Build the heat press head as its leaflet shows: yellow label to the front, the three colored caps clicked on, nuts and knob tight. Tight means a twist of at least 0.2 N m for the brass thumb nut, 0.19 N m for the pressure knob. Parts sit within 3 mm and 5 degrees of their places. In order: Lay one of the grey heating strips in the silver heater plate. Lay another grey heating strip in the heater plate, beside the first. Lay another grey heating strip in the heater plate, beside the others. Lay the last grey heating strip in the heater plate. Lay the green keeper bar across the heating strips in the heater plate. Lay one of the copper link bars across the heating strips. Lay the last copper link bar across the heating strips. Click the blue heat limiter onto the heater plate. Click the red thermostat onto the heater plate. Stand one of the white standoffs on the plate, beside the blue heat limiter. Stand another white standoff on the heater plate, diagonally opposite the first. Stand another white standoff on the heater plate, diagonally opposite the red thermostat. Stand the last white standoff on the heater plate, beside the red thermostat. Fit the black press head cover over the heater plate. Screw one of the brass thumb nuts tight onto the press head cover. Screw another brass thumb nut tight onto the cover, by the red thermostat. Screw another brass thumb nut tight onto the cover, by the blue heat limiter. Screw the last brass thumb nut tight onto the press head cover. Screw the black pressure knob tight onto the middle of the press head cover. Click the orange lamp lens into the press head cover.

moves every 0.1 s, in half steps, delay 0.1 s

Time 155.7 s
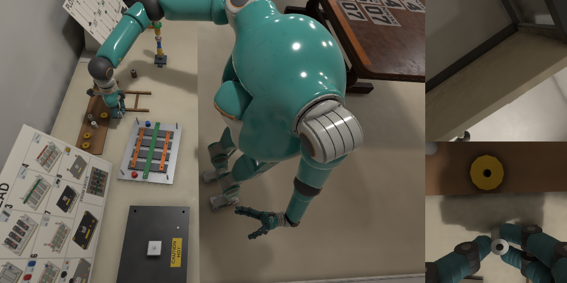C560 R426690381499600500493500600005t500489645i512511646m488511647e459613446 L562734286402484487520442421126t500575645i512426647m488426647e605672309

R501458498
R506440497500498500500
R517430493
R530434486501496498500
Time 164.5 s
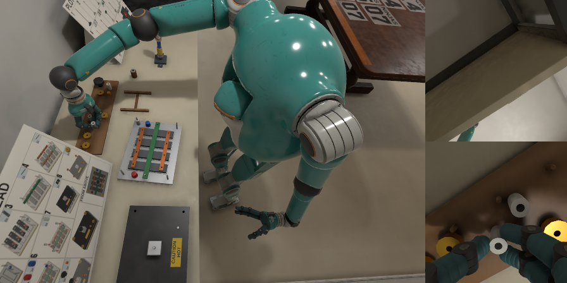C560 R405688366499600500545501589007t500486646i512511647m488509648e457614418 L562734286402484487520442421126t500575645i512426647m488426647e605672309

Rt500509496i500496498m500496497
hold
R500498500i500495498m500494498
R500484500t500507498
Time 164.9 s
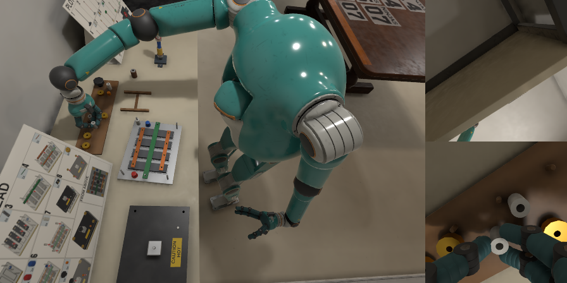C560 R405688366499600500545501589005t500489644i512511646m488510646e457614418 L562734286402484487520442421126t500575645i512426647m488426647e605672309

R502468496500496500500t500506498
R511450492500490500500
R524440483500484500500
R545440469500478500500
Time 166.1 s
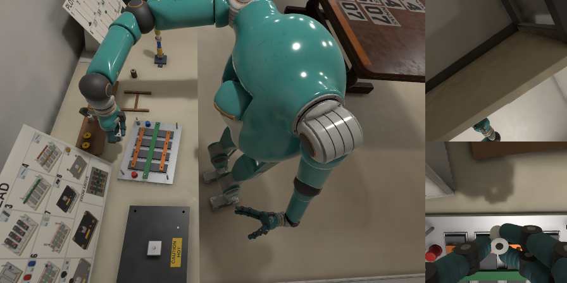C560 R441669342498600499500501600005t500488645i512511646m488510647e455607417 L562734286402484487520442421126t500575645i512426647m488426647e605672309

R592500440498470499500
R592500440499470497500
R592500440501472498500
R589500440500472500500
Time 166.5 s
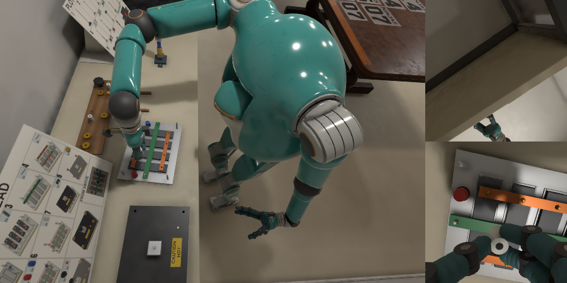C560 R461669329499600499478501598005t500488645i512511646m488510647e457608406 L562734286402484487520442421126t500575645i512426647m488426647e605672309

R586502443498472499500
R576502449498476499500
R560504459500480500500
R538512475500488500500
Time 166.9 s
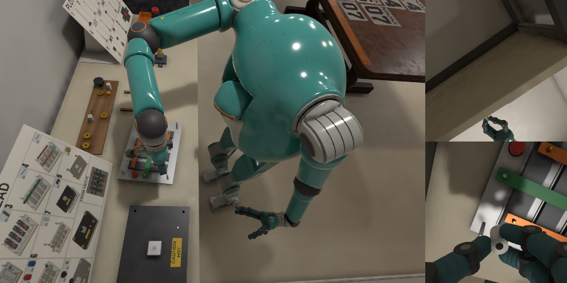C560 R479669318499600499460501592005t500488645i512511646m488510647e461609393 L562734286402484487520442421126t500575645i512426647m488426647e605672309

R519518490498494499500
R506514497
hold
hold
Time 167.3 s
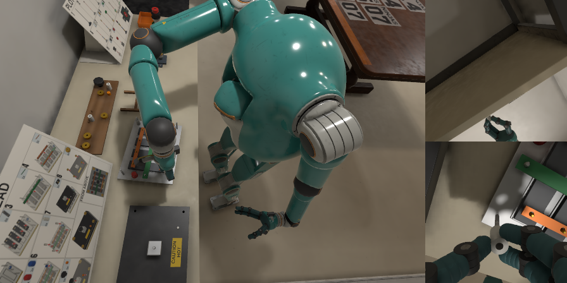C560 R483672315499600498456502590005t500488645i512511646m488510647e464610389 L562734286402484487520442421126t500575645i512426647m488426647e605672309

hold
R501504498504500502500
R500508496507500504500
R500508496510500503500
R499508497510500503500
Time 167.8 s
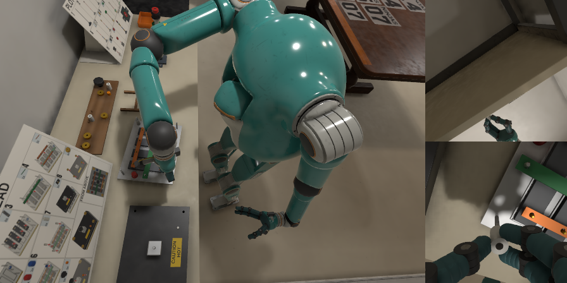C560 R483673315498600501456498590005t500488645i512511646m488510647e464610387 L562734286402484487520442421126t500575645i512426647m488426647e605672309

R499510497
R500510500
R500510500
R500510500
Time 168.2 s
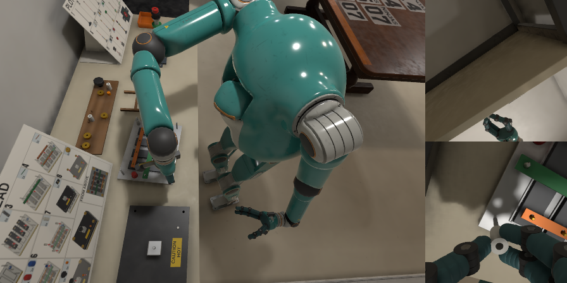C560 R483675314497600505456494589005t500488645i512511646m488510647e466610384 L562734286402484487520442421126t500575645i512426647m488426647e605672309

hold
hold
hold
R500514500
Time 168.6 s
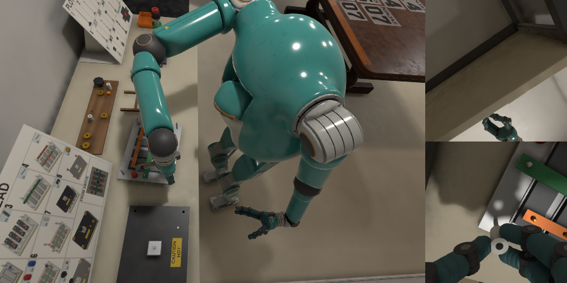C560 R483676314497600505456494589005t500488645i512511646m488510647e466611384 L562734286402484487520442421126t500575645i512426647m488426647e605672309

R500530500i500494498
R500538500
R499536502
R500532500
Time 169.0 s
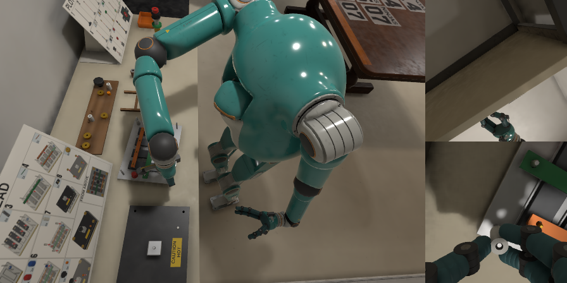C560 R483683314497600505456494589005t500488645i512511646m488510647e467614384 L562734286402484487520442421126t500575645i512426647m488426647e605672309

R500524500
R500514500
hold
hold
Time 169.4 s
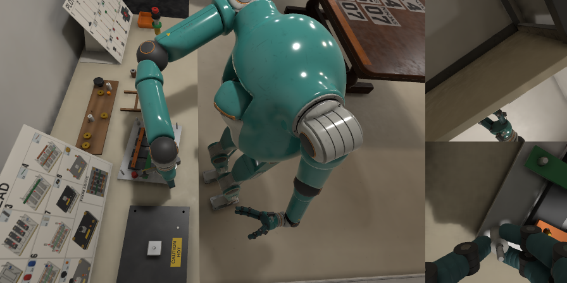C560 R483687314497600505456494589005t500488645i512511646m488510647e468616384 L562734286402484487520442421126t500575645i512426647m488426647e605672309

Rt500504498i500496498m500495498
Rt500502499i500499499m500498499
Rt500499500i500501500m500501500
Rt500498500i500502500m500502500
Rt500497500i500503500m500503500
Rt500496500i500504500m500504500
Rt500494500i500507500m500509500
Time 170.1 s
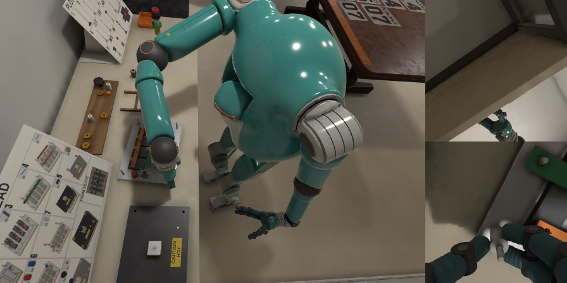C560 R483687314497600505456494589011t500485645i512514646m488513647e468616384 L562734286402484487520442421126t500575645i512426647m488426647e605672309

Ri500505501m500507500
hold
Ri500501500m500501500
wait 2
R500496500
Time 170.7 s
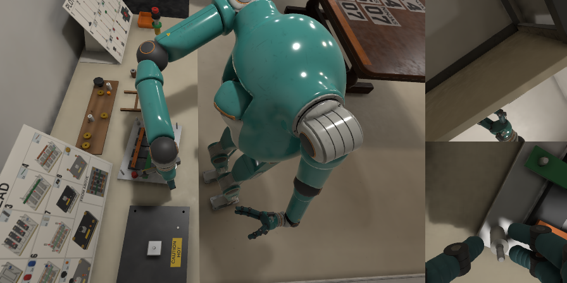C560 R483687314497600505456494589021t500480645i512519647m488519647e468616384 L562734286402484487520442421126t500575645i512426647m488426647e605672309

R500484500
R500470500
R498458504500502500500
R493454510500504500500
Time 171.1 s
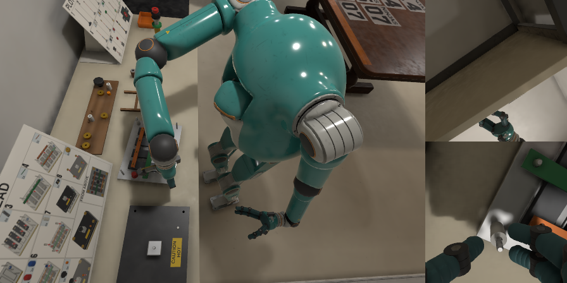C560 R483681315497600505456494590021t500480645i512519646m488519647e467613384 L562734286402484487520442421126t500575645i512426647m488426647e605672309

R480460526500510500500
R465472545500516500500
R453484566499520497500
R443492579499524497500
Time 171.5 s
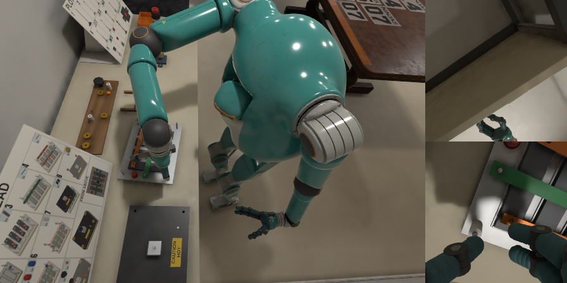C560 R476674324498600504466495594021t500480645i512519646m488519647e461610394 L562734286402484487520442421126t500575645i512426647m488426647e605672309

R439498583500524500500
R439500583500524500500
R439500583500526500500
R439500583500526500500
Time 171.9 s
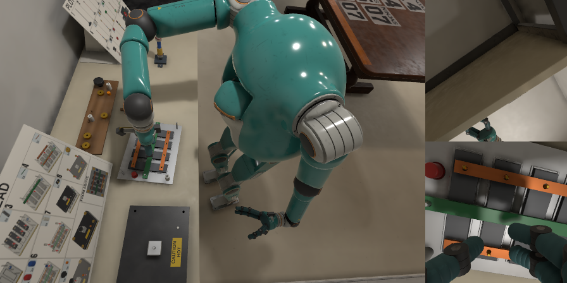C560 R462674342499600504484496599021t500480645i512519646m488519647e456609414 L562734286402484487520442421126t500575645i512426647m488426647e605672309

R438500585500526500500
R438500585498524499500
R438500585498524499500
R440500581500524500500
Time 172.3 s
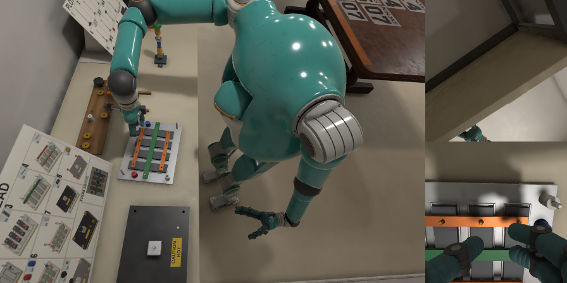C560 R450674358500600503501497600021t500480645i512519646m488519647e455608429 L562734286402484487520442421126t500575645i512426647m488426647e605672309

R439500583500526500500
R438500585500526500500
R439500583499526502500
R439500583499524502500
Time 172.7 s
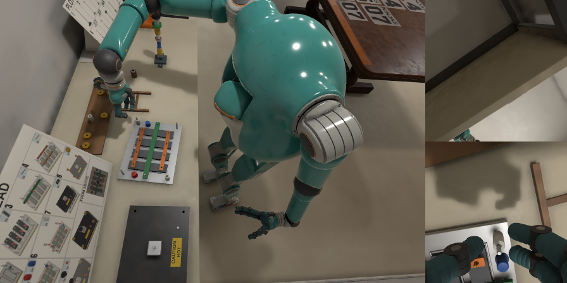C560 R435674378500600502523498597021t500480645i512519646m488519647e458605448 L562734286402484487520442421126t500575645i512426647m488426647e605672309

R439500583499524502500
R439500583499526502500
R438500585500526500500
R439498583500524500500
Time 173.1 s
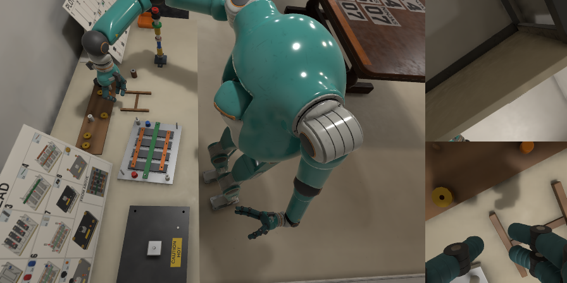C560 R423674394500600502538499592021t500480645i512519646m488519647e461604456 L562734286402484487520442421126t500575645i512426647m488426647e605672309

R440498581499524502500
R441500580499524502500
R452502567499520502500
R462504552499516502500
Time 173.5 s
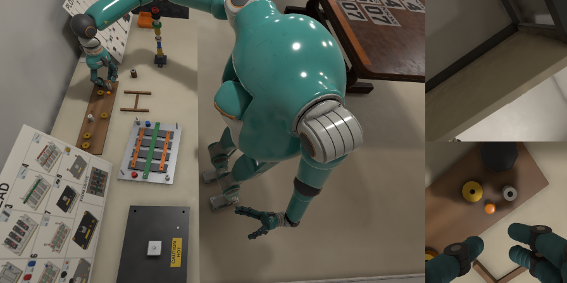C560 R410674412500600501554499584021t500480645i512519646m488519647e464602462 L562734286402484487520442421126t500575645i512426647m488426647e605672309

R476512533499510502500
R487518516500506500500
R495514504
hold
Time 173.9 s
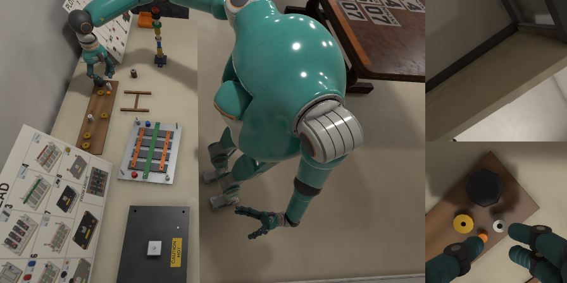C560 R406677418500600500560500580021t500480645i512519646m488519647e464603463 L562734286402484487520442421126t500575645i512426647m488426647e605672309

hold
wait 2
R500502500
R499512502
R501526503
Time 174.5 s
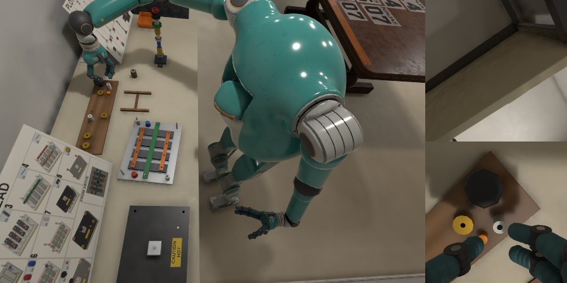C560 R406677418500600500560500580021t500480645i512519646m488519647e464604463 L562734286402484487520442421126t500575645i512426647m488426647e605672309

R501536503
R500540500
R500536500502498501500
R500528500
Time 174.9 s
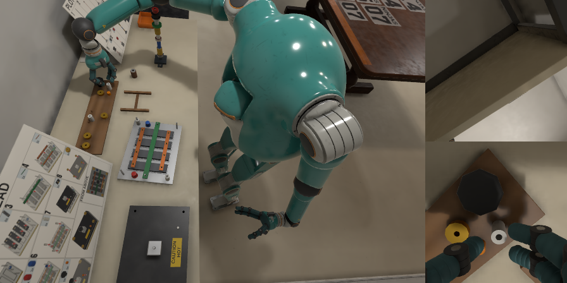C560 R406684418500600500560500580021t500480645i512519646m488519647e464607461 L562734286402484487520442421126t500575645i512426647m488426647e605672309

R500514500
hold
hold
Rt500503501i500496500m500495500
Rt500504501i500495500
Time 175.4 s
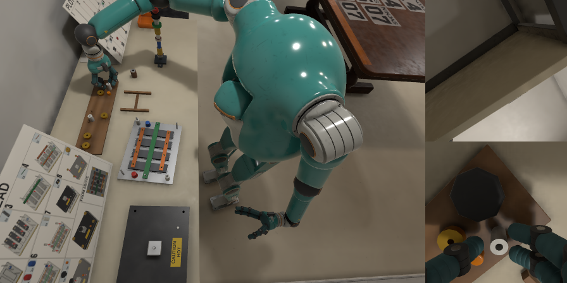C560 R406688418499600501559500580021t500480645i512519646m488519647e464609461 L562734286402484487520442421126t500575645i512426647m488426647e605672309

Rt500504500m500494500
Rt500505500i500495500m500494500
Rt500506500i500495500m500494500
Ri500495500m500494500
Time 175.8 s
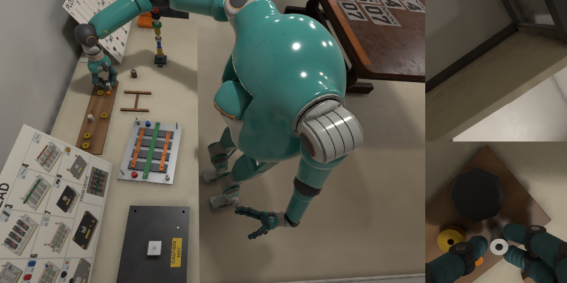C560 R406688418499600501559500580010t500485646i512513647m488512647e464609461 L562734286402484487520442421126t500575645i512426647m488426647e605672309

Ri500495500m500494500
Rt500502499i500499500m500497499
Rt500506497i500497498m500496497
Rt500510495i500495497m500494496
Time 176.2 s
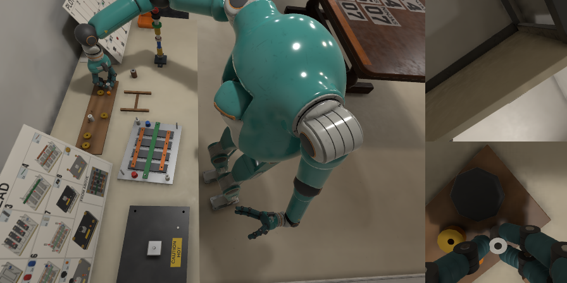C560 R406688418499600501559500580006t500487646i512511647m488510648e464609461 L562734286402484487520442421126t500575645i512426647m488426647e605672309

R500498500t500509496m500494497
R500484500
R501466498m500493498
R511450492
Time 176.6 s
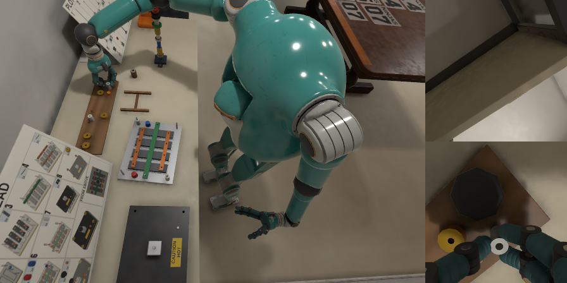C560 R406686418499600501559500580004t500488645i512511646m488510647e464608461 L562734286402484487520442421126t500575645i512426647m488426647e605672309

R526442484
R548444473498498499500
R566452460
R582468450
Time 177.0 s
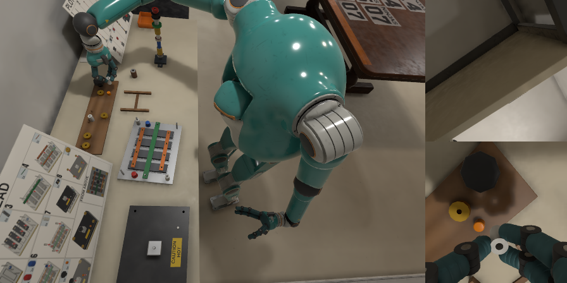C560 R411675415499600500559500581004t500488645i512511646m488510647e466602465 L562734286402484487520442421126t500575645i512426647m488426647e605672309

R591480446501498498500
R594490445
R592496444501498498500
R595500443
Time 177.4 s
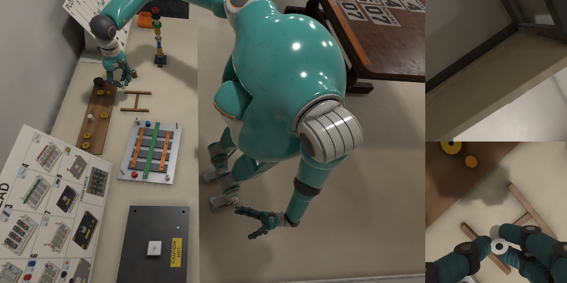C560 R430670404499600501558500582004t500488645i512511646m488510647e467600468 L562734286402484487520442421126t500575645i512426647m488426647e605672309

R595500443498498499500e491504482
R593500442498496499500
R593500442
R595504443
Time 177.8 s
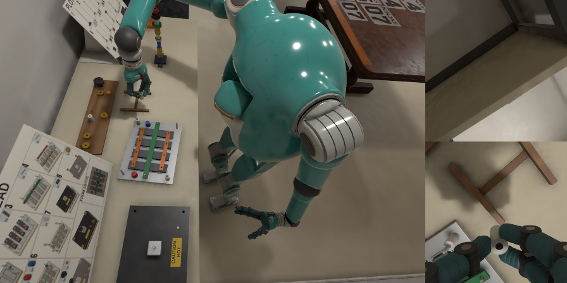C560 R451669391498600500556501583004t500488645i512511646m488510647e465601464 L562734286402484487520442421126t500575645i512426647m488426647e604672309

R592500444501498498500
R592500444
R591500446498498499500
R578502455498498499500
